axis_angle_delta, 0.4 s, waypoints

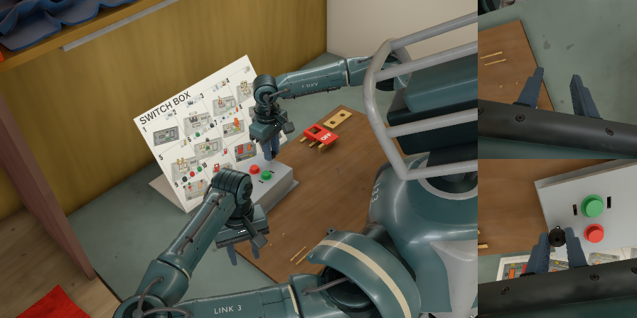R 559 -113 111, 0 0 -100, -9 100 0, 22. L 340 199 143, 0 0 -100, 46 89 0, 39. Base. Camera -182 577 957, 61 -47 -64, -68 -72 -12

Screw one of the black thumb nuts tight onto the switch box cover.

right position: 0.0 0.0 -0.3; rotation: 0.00 0.00 1.00 20.9; gripper: 1.8
left position: 0.0 0.0 0.0
base: 0.0 0.0 0.0
